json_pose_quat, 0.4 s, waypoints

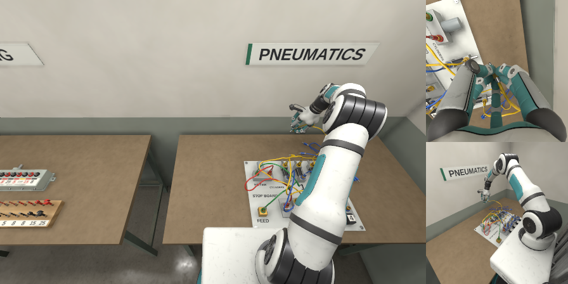R 693 -264 242, 14 21 -97, 37 -92 -15, 11, tips 0 -17 145, 9 -5 146, 8 7 145, -9 8 145, -12 -5 146. Base. Camera 21 185 933, 64 0 -77, 0 -100 0
{"arm": {"position": [0.693, -0.264, 0.242], "rotation": [0.091, -0.975, -0.183, -0.086], "gripper": 0.011, "thumb": [0.000, -0.017, 0.145], "index": [0.009, -0.005, 0.146], "middle": [0.008, 0.007, 0.145], "ring": [-0.009, 0.008, 0.145], "little": [-0.012, -0.005, 0.146]}, "base": [0.000, 0.000, 0.000]}

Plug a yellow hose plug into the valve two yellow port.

{"arm": {"position": [0.641, -0.340, 0.274], "rotation": [0.084, -0.897, -0.399, -0.170], "gripper": 0.040, "thumb": [0.000, 0.016, 0.117], "index": [-0.035, 0.012, 0.092], "middle": [-0.020, -0.029, 0.094], "ring": [0.020, -0.027, 0.095], "little": [0.033, 0.011, 0.094]}}
